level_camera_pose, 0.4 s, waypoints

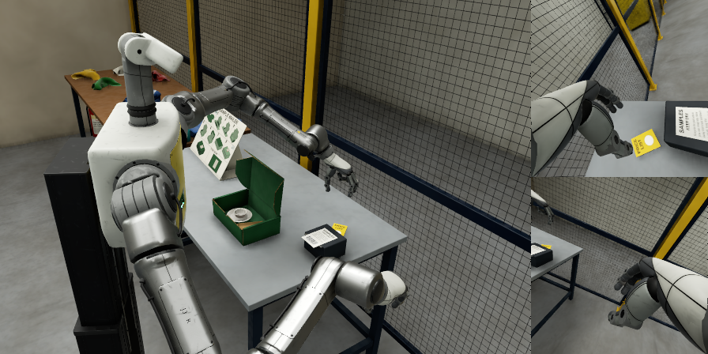R 286 779 807, 2 95 31, 85 -18 50, 43, tips 14 21 134, 25 80 135, 6 80 135, -12 81 132. L 297 856 1479, 2 100 -1, -95 2 31, 70, tips 12 -8 134, 26 -94 136, 6 -93 135, -11 -44 72. Base. Camera 1063, 1 48 88, 100 -2 0
R571695452502595531585482550043t500500500i500500500m500500500r500500500 L574714620502600499405502531070t500500500i500500500m500500500r500500500 B500500500

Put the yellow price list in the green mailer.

R572695452501595531585482550043 L577730627502600499406502534070i499500499
